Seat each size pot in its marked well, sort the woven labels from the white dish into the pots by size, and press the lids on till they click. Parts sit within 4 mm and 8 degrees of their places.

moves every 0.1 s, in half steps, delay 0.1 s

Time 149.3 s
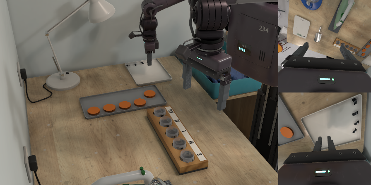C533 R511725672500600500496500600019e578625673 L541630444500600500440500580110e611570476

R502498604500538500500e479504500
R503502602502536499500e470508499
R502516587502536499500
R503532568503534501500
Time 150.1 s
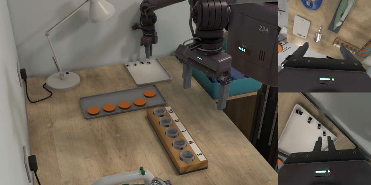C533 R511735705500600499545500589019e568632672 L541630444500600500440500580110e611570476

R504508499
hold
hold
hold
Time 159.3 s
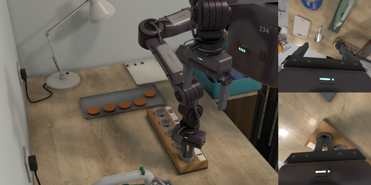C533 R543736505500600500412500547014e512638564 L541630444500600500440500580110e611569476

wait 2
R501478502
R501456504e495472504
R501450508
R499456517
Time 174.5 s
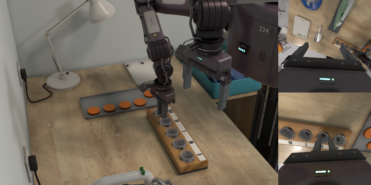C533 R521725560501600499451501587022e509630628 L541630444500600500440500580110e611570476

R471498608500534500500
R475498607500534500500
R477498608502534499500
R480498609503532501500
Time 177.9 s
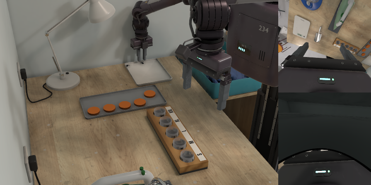C533 R501738704500600500590500544022e557633670 L541630444500600500440500580110e611570476

hold
hold
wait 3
R504508499
R504518499
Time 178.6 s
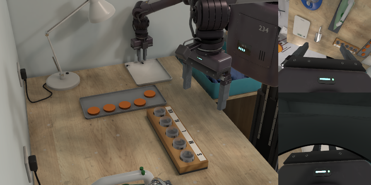C533 R501738704500600500590500544022e558633670 L541630444500600500440500580110e611570476

R502518499
R502512499
R504506499
hold
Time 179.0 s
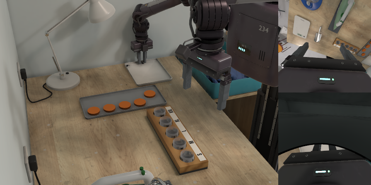C533 R501742704500600500590500544022e556635669 L541630444500600500440500580110e611570476

hold
R502498499500500500478
hold
hold
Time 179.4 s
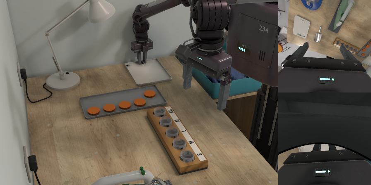C533 R501743704500600500590500544022e556635669 L541630444500600500440500580110e611570476

R504496499
hold
hold
hold
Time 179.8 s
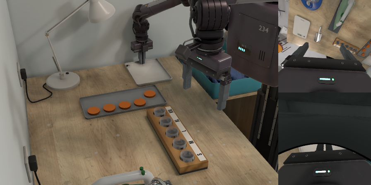C533 R501743704500600500590500544004e556635669 L541630444500600500440500580110e611570476

hold
R502482499
R502462499
R506444498
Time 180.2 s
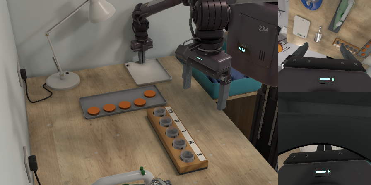C533 R501740704500600500590500544004e557635669 L541630444500600500440500580110e611570476

R506434492
R508442472
R512458450500498500500
R516476430500492500500
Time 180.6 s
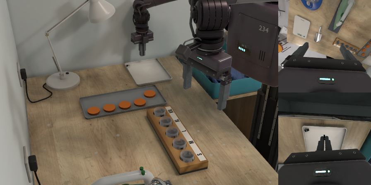C533 R502728700500600500590500544004e563630671 L541630444500600500440500580110e611570476

R519490414500482500500
R519498408500472500500
R519500406498466501500
R519498408498464501500e519502500
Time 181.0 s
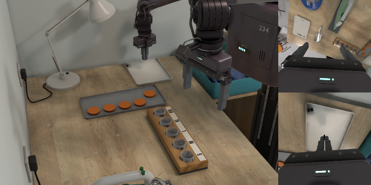C533 R505726681500600501582500558004e572628673 L541630444500600500440500580110e611570476

R519498408500462500500e513502500
R519498406500462500500e502500499
R519498408497462499500e496498501
R519498408497462499500e490500501
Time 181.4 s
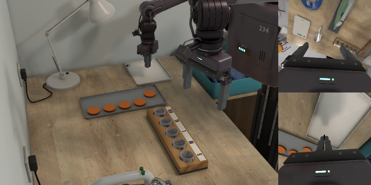C533 R509726661500600501562500579004e576628673 L541630444500600500440500580110e611570476

R519500408500462500500
R519500408500462500500
R521498407500462500500
R522498409500464500500e463506497
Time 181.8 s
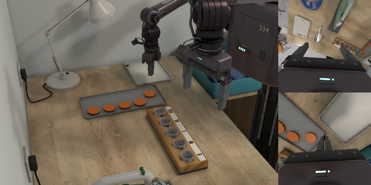C533 R513726640500600500536500593004e573627673 L541630444500600500440500580110e611570476

R519498408498464501500
R517498409498462501500
R519500408500462500500
R519498408500462500500
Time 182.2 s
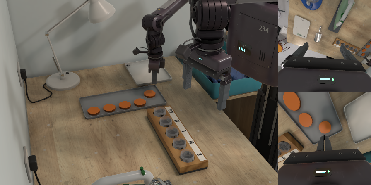C533 R517726620500600500508500600004e563628671 L541630444500600500440500580110e611570476

R519498408500462500500
R519498408500464500500
R519498408500464500500
R519498408499462498500
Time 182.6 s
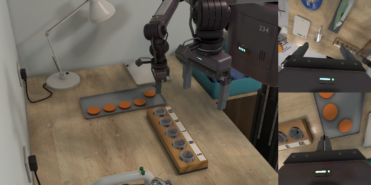C533 R520726600500600501480499598004e545629665 L541630444500600500440500580110e611570476

R521498407499462498500
R519498408498462501500
R519498408498462501500e415504411
R519498408500464500500
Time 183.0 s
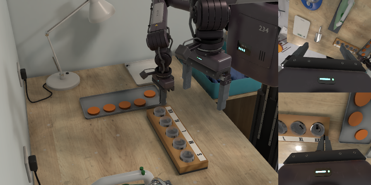C533 R524726579500600500452500588004e525631650 L541630444500600500440500580110e611569476

R517498409500464500500
R521498407500462500500
R521498407498462501500
R520498410498462501500e465500396
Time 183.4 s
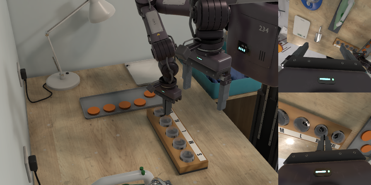C533 R528726559500600500430500571004e509632628 L541630444500600500440500580110e611569476

R520498416500464500500e474496397
R516500432500470500500
R511502448498478501500
R507504468498488501500
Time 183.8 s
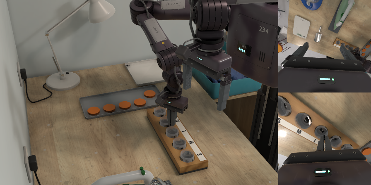C533 R531726542500600500414500551004e504632606 L541630444500600500440500580110e611570476

R506504486
R503502495
hold
hold
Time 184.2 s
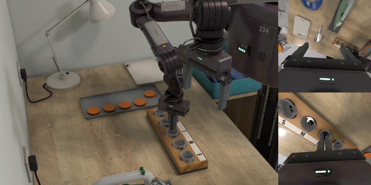C533 R532727539500600500413500549004e503633602 L541630444500600500440500580110e611570476

hold
hold
hold
R501500504
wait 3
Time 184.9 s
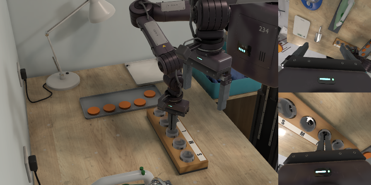C533 R531727539500600500413500549004e503633602 L541630444500600500440500580110e611570476

R502512499
R501526502
R501532502
R502530499
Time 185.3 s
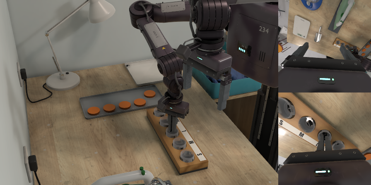C533 R531730539500600500413500549004e503634602 L541630444500600500440500580110e611570476

R503522501
R503514501500500500510
hold
hold
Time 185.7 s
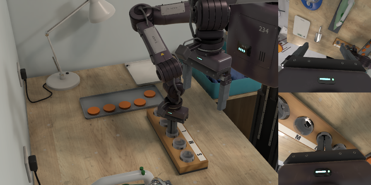C533 R531736539500600500413500549004e504637601 L541630444500600500440500580110e611570476

hold
hold
hold
hold
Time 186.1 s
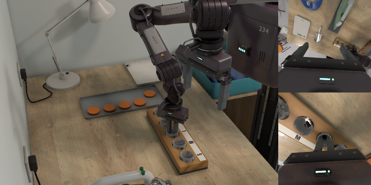C533 R531736539500600500413500549014e504637601 L541630444500600500440500580110e611570476

hold
R503478501
R501456502
R500450506e499470509
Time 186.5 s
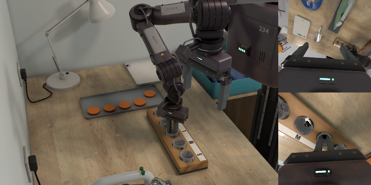C533 R531734540500600500413500549014e504636601 L541630444500600500440500580110e611570476

R498458520
R488474550500502500500
R477488579500506500486
R470496598500510500500
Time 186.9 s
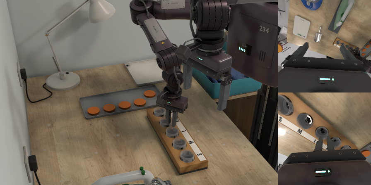C533 R530726545500600500413500549014e504631609 L541630443500600500440500580110e611569476

R469500606500512500500
R469500608501512502500
R469498608503512501500
R471498608502514499500
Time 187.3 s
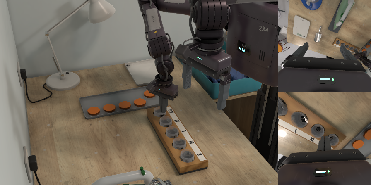C533 R523725567500600499417500556000e513631636 L541630444500600500440500580110e611569476

R469500608500514500500
R469500608500512500500
R469498606502512499500e588500567
R467498607503514501500e587508556
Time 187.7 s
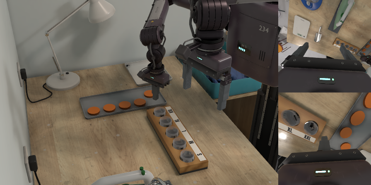C533 R515725591500600499423501564000e533630658 L541630444500600500440500580110e611569475

R469498606501514502500e581502544
R471498608500512500500e573498533
R469498608502512499500e555498520
R469498606503514501500e543490516
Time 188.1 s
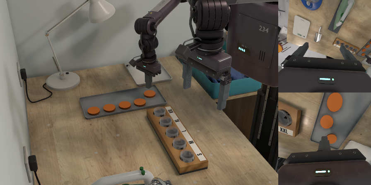C533 R508725615500600499430501571000e552630668 L541630444500600500440500580110e611570476

R469500606501514502500e530482509
R469498606500512500500
R469498606500512500500
R469498606501514502500
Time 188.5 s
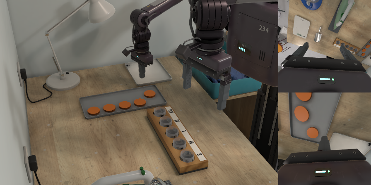C533 R501725638501600500437501578000e560627671 L541630444500600500440500580110e611569475

R469498606501514502500e497500499
R469498608503512501500e486504496
R469498606502512499500e476502497
R470498604500514500500
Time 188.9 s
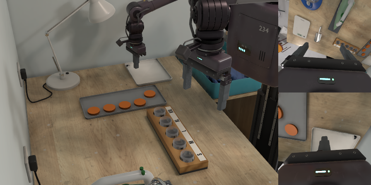C533 R493725662500600500445500584000e561627671 L541630444500600500440500580110e611570476

R470498606501514502500
R470502604503512501500
R473510599502512499500
R479526572500510500500
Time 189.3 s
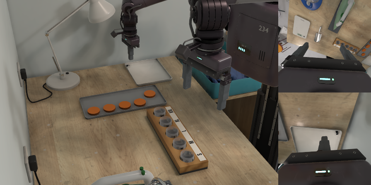C533 R486726686500600500454501589000e552627668 L541630444500600500440500580110e611570476

R488540542503508501500
R497534518
R504520505
R504508501
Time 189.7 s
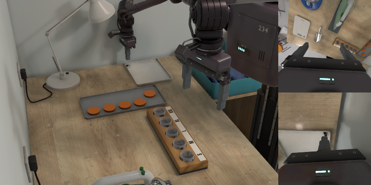C533 R482733696501600500459500591000e541629663 L541630444500600500440500580110e611570476

hold
hold
hold
hold
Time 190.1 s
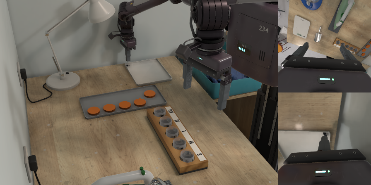C533 R483735697500600500459500591000e541629663 L541630444500600500440500580110e611570476

hold
R505496496
hold
hold
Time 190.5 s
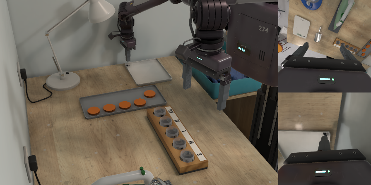C533 R483735696500600500459500591000e541629663 L541630444500600500440500580110e611570476

R502498499
hold
R502500499
R503508501
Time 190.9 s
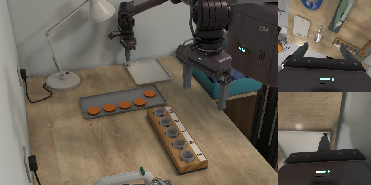C533 R483735696500600500459500591000e541629663 L541630444500600500440500580110e611570476

R503518501
R503522501
R503522501
R504516501
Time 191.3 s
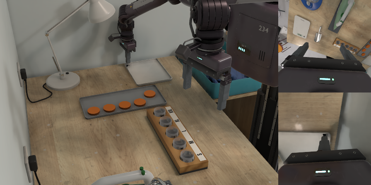C533 R482738697500600500459500591000e539630662 L541630444500600500440500580110e611570476

R504510499
hold
hold
hold
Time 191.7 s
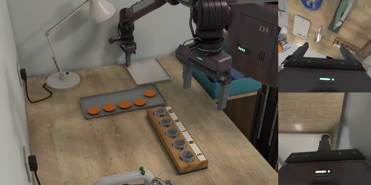C533 R483741697500600500459500591000e537630661 L541630444500600500440500580110e611570476

hold
R506500498
R507500496
R513500494
R518498492
R522498491e513488507
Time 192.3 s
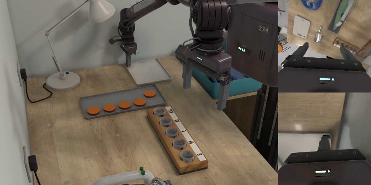C533 R483742696500600500459500591000e539630662 L541630444500600500440500580110e611570476

R523500493
R523500493
R517498493
R509490495
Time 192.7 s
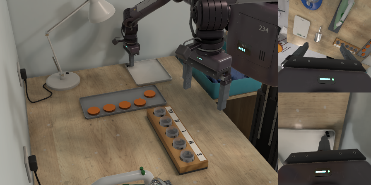C533 R488742695500600500459500591000e542628664 L541630444500600500440500580110e611570475

R504484499498498501519
R504482499500488500500
R502482499500476500500
R504486499500472500500
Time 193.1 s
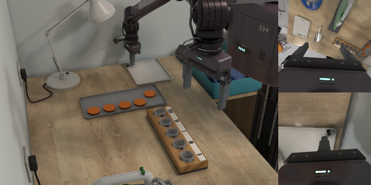C533 R488739694500600500455500590000e545627665 L541630444500600500440500580110e611570475

R502490499500472500500
R502494499500482500500
hold
hold
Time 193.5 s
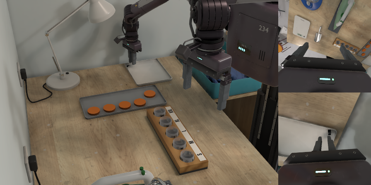C533 R488738694500600500440500580019e545626665 L541630444500600500440500580110e611570475

hold
R495498504501508502500
R487500506501514502500
R483502507500516500500
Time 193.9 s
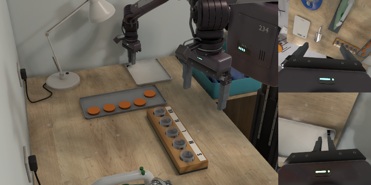C533 R487738695500600500443500582019e545626665 L541630444500600500440500580110e611570475

R483502507500514500500
R487500504500510500500
R492498502
hold
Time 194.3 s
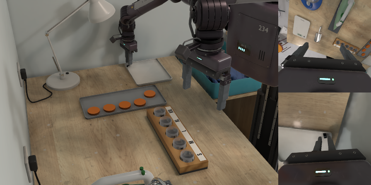C533 R483739696500600500450500587019e540628662 L541630444500600500440500580110e611570475

R502498499
hold
hold
hold
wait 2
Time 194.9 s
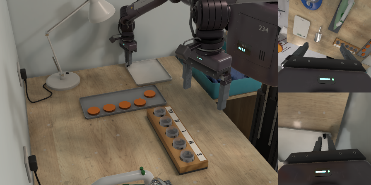C533 R483739696500600500450500587019e539628662 L541630444500600500440500580110e611570475

hold
R504506499500504500500
R506516498500506500500
R504518499500504500500
R502514499
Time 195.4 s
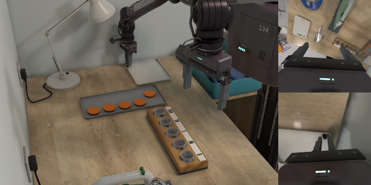C533 R483741696500600500452500588019e538629661 L541630444500600500440500580110e611570475

R502508499
hold
hold
R504496499501500502481
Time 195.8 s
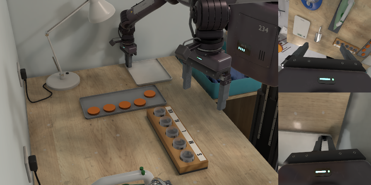C533 R483743697500600500453500588019e537630660 L541630444500600500440500580110e611570475

hold
hold
hold
hold
hold
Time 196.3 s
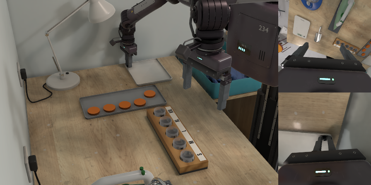C533 R483743696500600500453500588019e537629661 L541630444500600500440500580110e611570475

hold
hold
hold
hold
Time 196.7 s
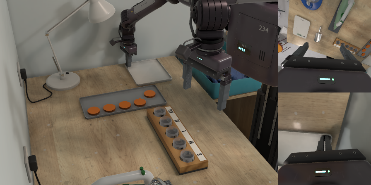C533 R483743696500600500453500588004e537629661 L541630444500600500440500580110e611570475

R504478499
R504454499
R506434494
R509428482
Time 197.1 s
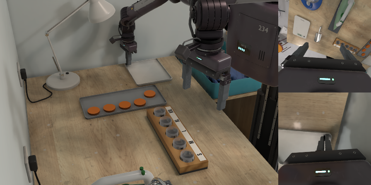C533 R483738697499600500453499588004e540628663 L541630444500600500440500580110e611570475

R517444455
R525466425
R529484407
R533494397497496499500e538498513
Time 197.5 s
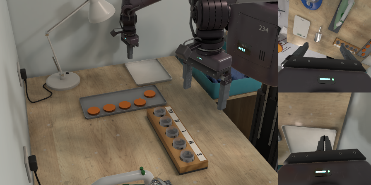C533 R486727687499600501453499588004e551623668 L541630444500600500440500580110e611570475

R534500395497492499500
R534500395500490500500
R535498397500490500500
R534498395498490501500
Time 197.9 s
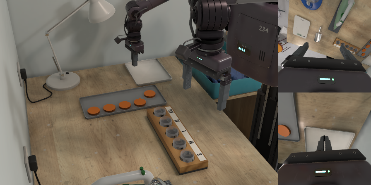C533 R493726665500600501448499586004e559622670 L541630444500600500440500580110e611570476

R534498395497490499500e498508501
R535498397499490498500e487512498
R534500395500490500500e480510496
R534500395500490500500e470508493
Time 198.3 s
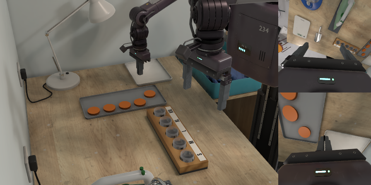C533 R500726642500600500442500581004e559622670 L541630444500600500440500580110e611570476

R535498397498490501500e463510489
R535498397498490501500e453512483
R535498397500490500500e440514477
R535498397499490498500e432518469
